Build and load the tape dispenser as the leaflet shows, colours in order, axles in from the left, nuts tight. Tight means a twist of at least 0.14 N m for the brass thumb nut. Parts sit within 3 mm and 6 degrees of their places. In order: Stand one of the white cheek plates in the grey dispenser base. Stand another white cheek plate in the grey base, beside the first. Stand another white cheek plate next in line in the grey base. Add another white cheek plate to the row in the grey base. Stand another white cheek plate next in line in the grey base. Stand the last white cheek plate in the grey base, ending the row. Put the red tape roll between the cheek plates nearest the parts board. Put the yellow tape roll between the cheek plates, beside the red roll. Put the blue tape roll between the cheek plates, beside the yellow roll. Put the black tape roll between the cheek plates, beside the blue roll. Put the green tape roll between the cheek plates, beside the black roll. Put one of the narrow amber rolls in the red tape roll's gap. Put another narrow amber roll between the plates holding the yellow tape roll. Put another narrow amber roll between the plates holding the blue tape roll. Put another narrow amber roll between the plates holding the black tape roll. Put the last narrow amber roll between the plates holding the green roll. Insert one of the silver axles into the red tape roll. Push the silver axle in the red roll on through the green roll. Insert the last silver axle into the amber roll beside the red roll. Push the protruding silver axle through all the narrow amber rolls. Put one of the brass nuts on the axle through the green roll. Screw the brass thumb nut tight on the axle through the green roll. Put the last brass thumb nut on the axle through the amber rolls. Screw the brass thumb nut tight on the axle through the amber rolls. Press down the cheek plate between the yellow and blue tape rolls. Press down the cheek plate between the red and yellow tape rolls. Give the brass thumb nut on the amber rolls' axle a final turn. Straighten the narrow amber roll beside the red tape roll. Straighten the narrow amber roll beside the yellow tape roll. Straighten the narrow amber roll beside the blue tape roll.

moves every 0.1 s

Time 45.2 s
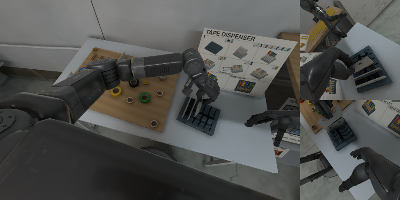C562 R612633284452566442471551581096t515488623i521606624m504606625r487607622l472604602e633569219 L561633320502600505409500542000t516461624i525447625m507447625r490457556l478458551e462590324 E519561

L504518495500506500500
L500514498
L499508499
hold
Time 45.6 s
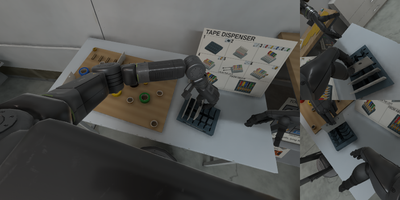C562 R612633284452566442471551581096t515488623i521606624m504606625r487607622l472604602e634569219 L562640318502600505412500547000t516461624i525447625m507447625r490457556l478458551e464593322 E519561

hold
hold
L498501500501498496500
L498503500501496493500
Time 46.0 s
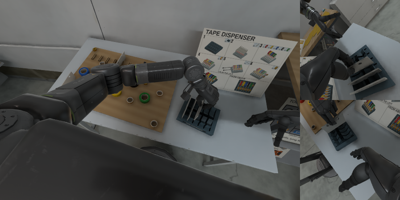C562 R612633284452566442471551581096t515488623i521606624m504606625r487607622l472604602e633569219 L562641319505600505411502546000t516461624i525447625m507447625r490457556l478458551e463593322 E519561

L497506500501497494500
L499506499
L500506499
L501504499
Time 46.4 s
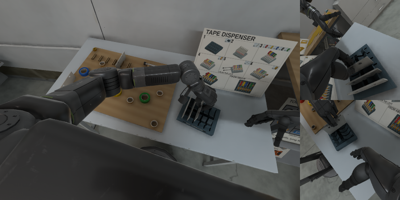C562 R612633284452566442471551581096t515488623i521606624m504606625r487607622l472604602e634569219 L562643319509599506410505544000t516461624i525447625m507447625r490457556l478458551e460596321 E519561

L499503500
L496502501
L496503500
L499504499
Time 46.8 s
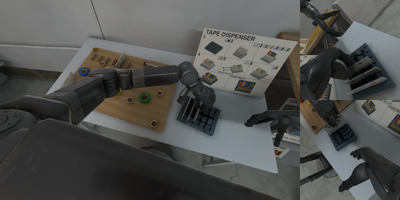C562 R612633284452566442471551581096t515488623i521606624m504606625r487607622l472604602e634569219 L562645319509599506410505544000t516461624i525447625m507447625r490457556l478458551e460597320 E519561

L500505498501500500500
L500504499
L499502499
hold
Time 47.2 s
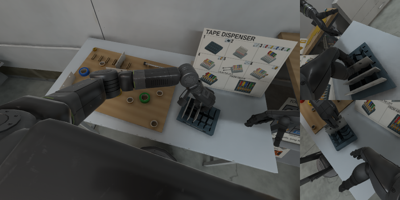C562 R612633284452566442471551581096t515488623i521606624m504606625r487607622l472604602e634569219 L562647319509599507410505544000t516461624i525447625m507447625r490457556l478458551e460598320 E519561

hold
Lt504485494i497508497m498508496
L499499500500500499500
L499499499501500498500e497499501
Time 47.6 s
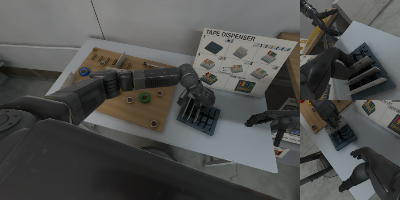C562 R612633284452566442471551581096t515488623i521606624m504606625r487607622l472604602e634569219 L562647319510599507410506544000t516461624i524447626m506447625r490457556l478458551e460598320 E519561

L498500498502500496500e495500500
L499500498502500497500t503485495m500507497
L499501498502500499500
L501501499503500503500
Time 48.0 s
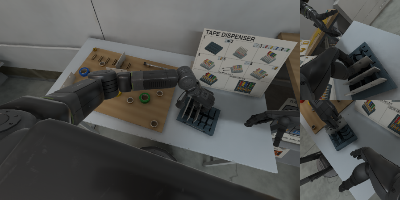C562 R612634284452566442471551581096t515488623i521606624m504606625r487607622l472604602e634569219 L562648318512599510411507544000t516461624i524447626m506447625r490457556l478458551e459598320 E519561

L502501498503500505500
L503500498503500506500
L501500499503500506500
L501500499503500505500
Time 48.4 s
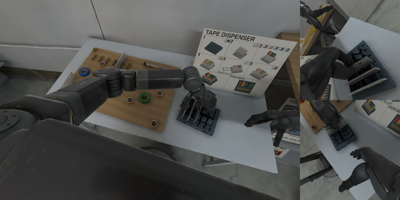C562 R612634284452565442471551581096t515488623i521606624m504606625r487607622l472604602e633569219 L563648318504599514411497545000t516461624i524447626m506447625r490457556l478458551e463596320 E519561

L501500499503500504500
L500500498502500503500
L499500498501500502500
L496500498498500497500
